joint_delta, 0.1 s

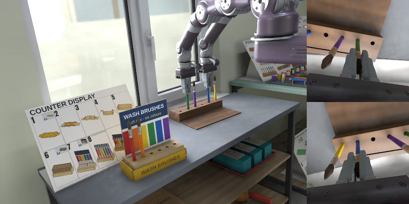R joints -11 78 1 60 0 40 17, 577 -91 153, 1 0 -100, 11 99 0, 13. L joints -14 83 3 45 0 49 8, 593 59 152, 0 1 -100, 11 99 1, 13. Torso joints 844. Base. Camera -353 970 502, 77 -56 -29, -61 -78 -11

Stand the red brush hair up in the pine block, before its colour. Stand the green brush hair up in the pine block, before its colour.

R500501500499500501500496 L500492505509500494500496 B500500500
